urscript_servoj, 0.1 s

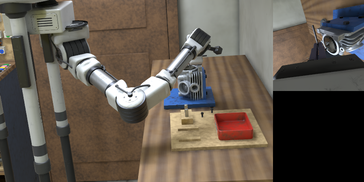R joints 53 69 -72 113 117 -68 47, 666 187 182, -12 86 -50, 7 -49 -87, 4. Torso joints 642. Base. Camera 628 -1573 657, -10 94 -32, 99 8 -8
servoj([0.9331, 1.2116, -1.2594, 1.9809, 2.0469, -1.1928, 0.8181])
rq_move(245)
set_torso([0.642])
set_base([0.000, 0.000, 0.0000])

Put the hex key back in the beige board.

servoj([0.8558, 1.2270, -1.2421, 1.8742, 2.1431, -1.3041, 0.6777])
rq_move(254)
